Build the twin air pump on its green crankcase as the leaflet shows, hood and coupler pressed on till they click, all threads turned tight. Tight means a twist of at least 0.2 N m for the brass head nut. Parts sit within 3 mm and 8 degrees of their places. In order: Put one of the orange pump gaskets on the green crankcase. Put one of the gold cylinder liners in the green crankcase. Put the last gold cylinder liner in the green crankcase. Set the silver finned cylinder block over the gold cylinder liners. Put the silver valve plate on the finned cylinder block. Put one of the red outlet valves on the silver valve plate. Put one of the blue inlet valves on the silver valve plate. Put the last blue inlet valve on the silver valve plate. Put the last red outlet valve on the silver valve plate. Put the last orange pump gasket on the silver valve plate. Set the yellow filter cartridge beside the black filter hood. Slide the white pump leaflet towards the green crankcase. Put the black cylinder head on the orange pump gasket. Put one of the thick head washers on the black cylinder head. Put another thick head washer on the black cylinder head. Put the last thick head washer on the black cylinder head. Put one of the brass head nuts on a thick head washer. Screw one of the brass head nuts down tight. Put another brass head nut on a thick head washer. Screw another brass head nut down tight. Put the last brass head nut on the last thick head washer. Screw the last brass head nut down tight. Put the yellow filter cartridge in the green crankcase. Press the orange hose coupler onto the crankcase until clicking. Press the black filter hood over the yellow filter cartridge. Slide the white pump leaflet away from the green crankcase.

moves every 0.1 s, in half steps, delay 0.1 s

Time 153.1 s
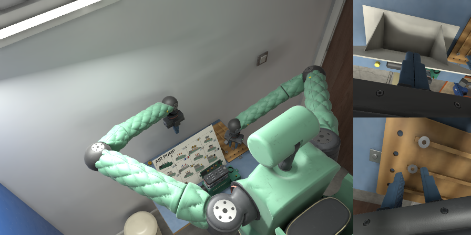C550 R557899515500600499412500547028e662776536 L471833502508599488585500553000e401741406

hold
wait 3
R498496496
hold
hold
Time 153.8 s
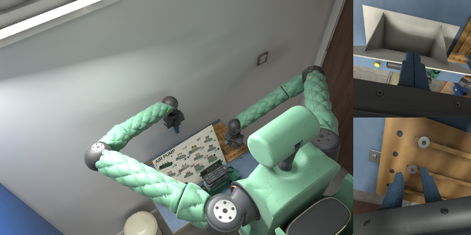C550 R556899515499600500412500547028e662776536 L471833502508599488585500553000e401741406

hold
R499512497
R498528499
R499530497
R499520497
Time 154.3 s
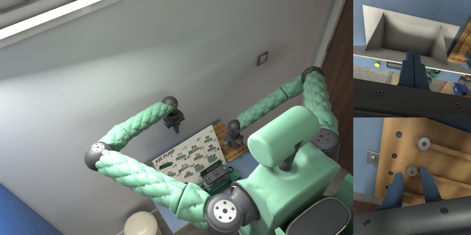C550 R556902515500600500412500547028e661778536 L471833502508599488585500553000e401741406

R499508497
hold
hold
R499496497501500498497
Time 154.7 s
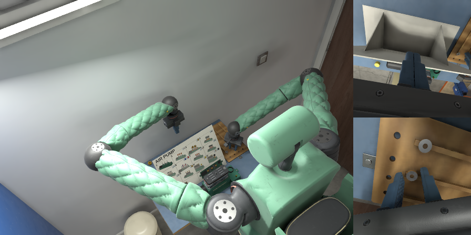C550 R556905515499600500412500547028e660780535 L471833502508599488585500553000e401741406

hold
hold
R499498497500500500497
hold
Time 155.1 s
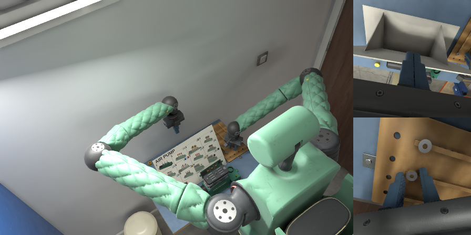C550 R556905515500600500412500547022e659780536 L471833502508599488585500553000e401741406

R499498497500500500497
hold
R501496496500498500497
hold
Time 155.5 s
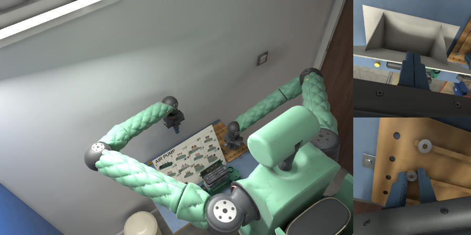C550 R556905515500600500412500547017e659780536 L471833502508599488585500553000e401741406

R499496497500500500497
hold
R499498497502500501497
hold
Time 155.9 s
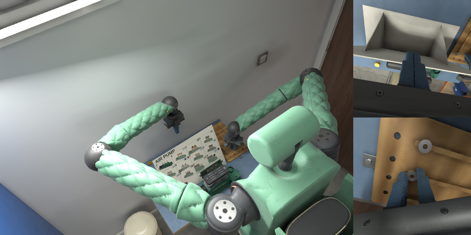C550 R556905515500600500412500547016e659780536 L471833502508599488585500553000e401741406

R501498498500500500500
hold
R499496497
hold
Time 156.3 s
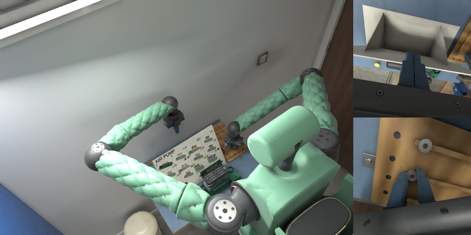C550 R556905515500600500412500547016e660780535 L471833502508599488585500553000e401741406

hold
R499482497 L499486497
R499468497e494482506 L497476498502500501510
R497454493500502500500 L484474499503494502500
R494448484500504500500 L466484501507488504527
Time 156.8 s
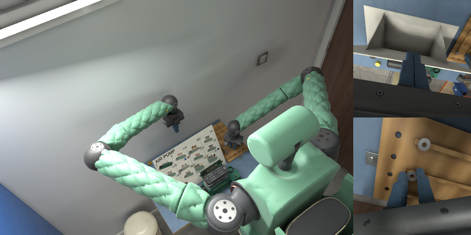C550 R556901515500600500412500547016e660778536 L471830502507599489584500554000e401740405

R483442464501508498500 L443502505512482511500
R471442447501514498500 L427520509515476513514
R464440435500518500500 L421536510517472514500
R460438430500518500500e458494513 L426550510518470517500e494518491
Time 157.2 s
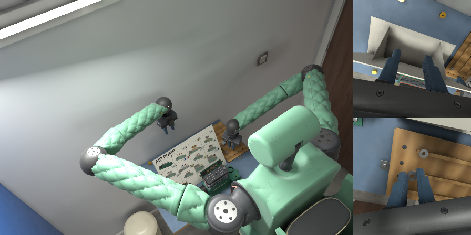C550 R551888506500600500416500555016e658774537 L456833504500600500574500567037e398740398

R461438426500520500500e449494514 L434564509517470518500e498522506
R461442426500520500500 L442572507515470520500
R459444422500520500500 L446584505515472520500
R459452422498520499500 L453588505514474519500
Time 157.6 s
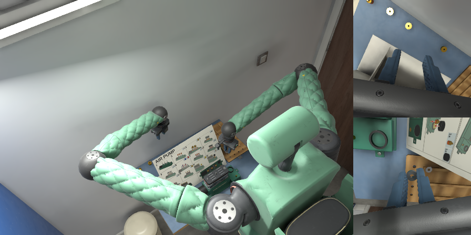C550 R544877492500600501424499565016e651773539 L445847506487599508559501581037e397743397

R456458418500520500500e423510511 L462596503512478515500
R454464414500520500500 L472600503508486510500
R452470410500520500500 L484606499506492506500e517564533
R454478411500518500500 L494604498e520566535
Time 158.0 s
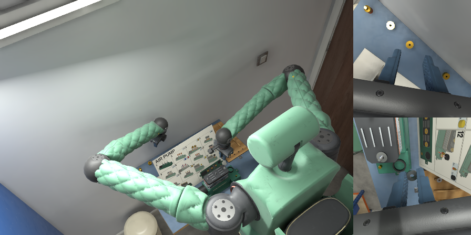C550 R533868473500600500436500577016e631777541 L436871507476596512547500588037e399756401

R457482418499516502500 L501598498e521566533
R462486424499516502500 L502592497e520564528
R473496441500514500500 L504576498e519556525
R482508462500508500500 L504558498e517544521
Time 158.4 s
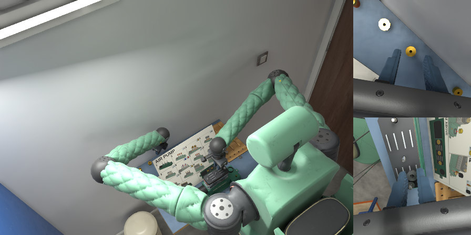C550 R525866458500600500444500583016e618782540 L436889507476596513547500588037e401765405

R492518480500504500500 L504538498
R500520493 L503522499
R504512498
R503504499499500502500 L504500498
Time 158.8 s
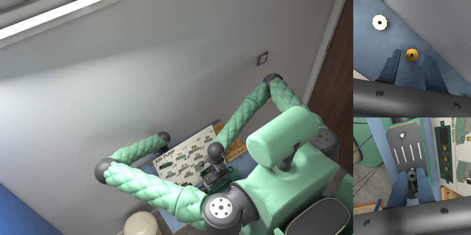C550 R523870455500600500447500585016e611786538 L436897507476596513547500588037e403771407

hold
hold
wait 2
R504498501 L504496501
hold
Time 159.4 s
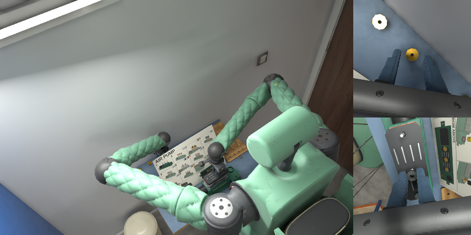C550 R523870455499600500447500585016e612787538 L436897507476596513547500588037e403771407

L504496501
hold
hold
hold
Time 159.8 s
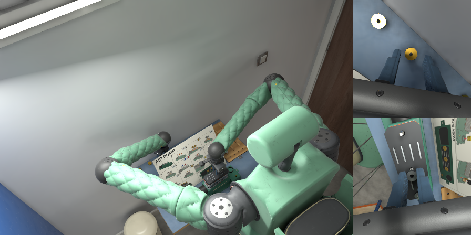C550 R523870455499600500447500585016e613787538 L437897507476596513547500588037e403771407

R503502499
R503508499
R503512499
R502510497
hold
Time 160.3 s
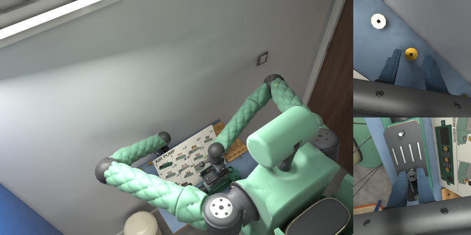C550 R523872455499600500447500585016e613788538 L437897507476596513547500588037e403771407

R501502498
hold
R503498499
R503498499
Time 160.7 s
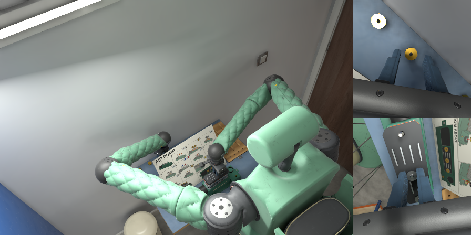C550 R523873455500600500447500585016e613789538 L437897507476596513547500588037e403771407

R503506499
R501514498
R501512498
R501508498500500500509
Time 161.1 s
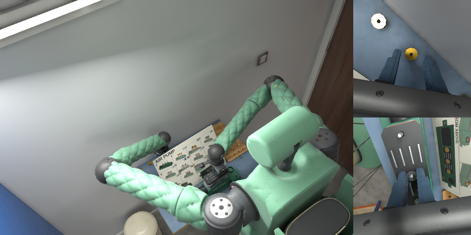C550 R523875455500600500447500585016e613790538 L437897507476596513547500588037e403771407

hold
hold
hold
R504498498
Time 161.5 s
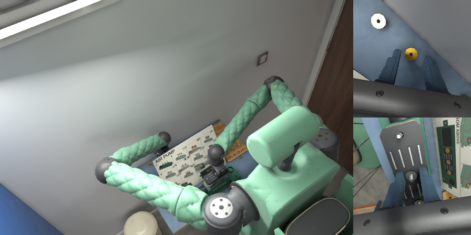C550 R523876455500600500447500585025e613790537 L437897507476596513547500588037e403771407

hold
hold
hold
R501486498
R503474499
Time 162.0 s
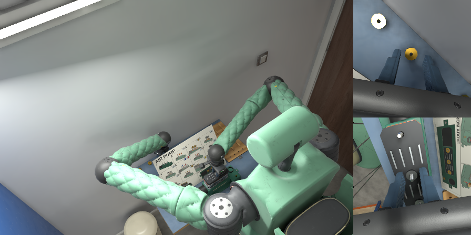C550 R523876455500600500447500585025e613790537 L437897507476596513547500588037e403771407

R506462509500498500500
R513458523500494500500e523456513
R523468552500486500500e549452514
R534482576500478500500e573450513
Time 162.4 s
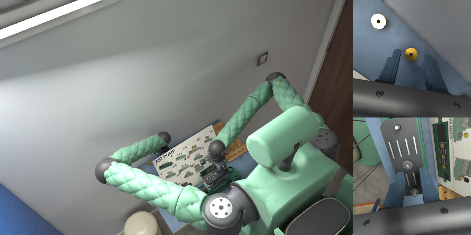C550 R525868459500600500444500583025e615785539 L437897507476596513547500588037e403771407

R541490593500474500500
R543490597500474500500
R544492599500472500500
R542492598502472501500
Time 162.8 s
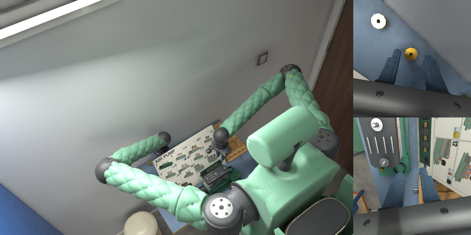C550 R533866478500600499430500571025e633775541 L437897507476596513547500588037e403771407

R543492601503472499500e577460494
R542496596501474498500e565462493
R538514591500476500500e554478491
R533536580500478500500
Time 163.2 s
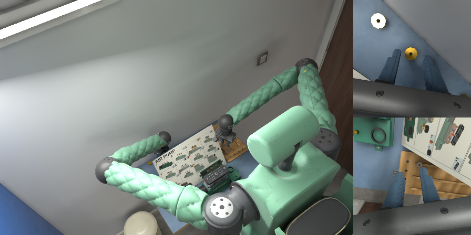C550 R542866499500600500417500556025e651766540 L437897507476596513547500588037e403771407

R525568560501482498500
R513588531
R503596509502496501500e473546501
R500594500
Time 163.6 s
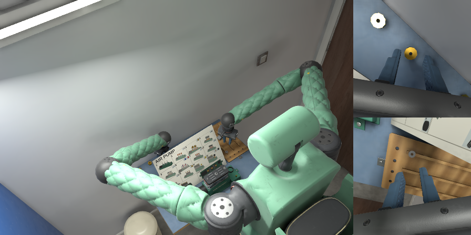C550 R546881511500600500412500547025e656769538 L437897508476596513547500588037e403771407

R501576496
R501556496
R501538496
R501522496
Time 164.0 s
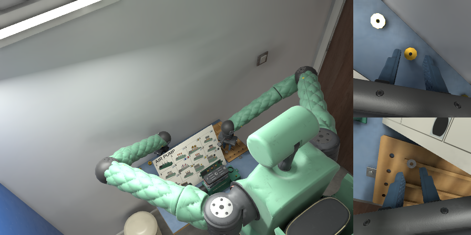C550 R546898511500600500411500547025e652779538 L437897508476596513547500588037e403771407

R499508497
hold
hold
hold
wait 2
